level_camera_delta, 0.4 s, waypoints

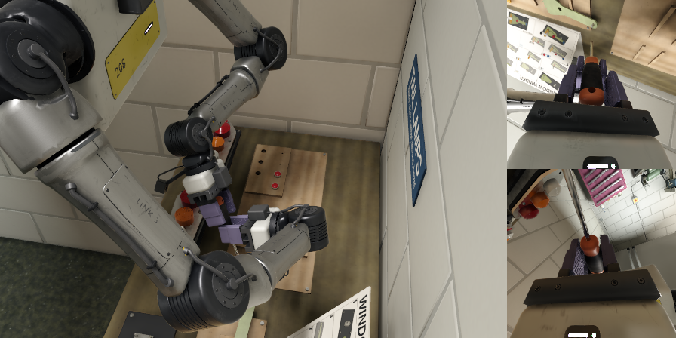R -60 816 655, -92 31 25, -35 -34 -87, 29. L -77 786 673, 35 82 -45, 36 33 87, 44. Camera 1010, -1 70 72, 100 1 0

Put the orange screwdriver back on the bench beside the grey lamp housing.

R500499500500500500472 L492480512
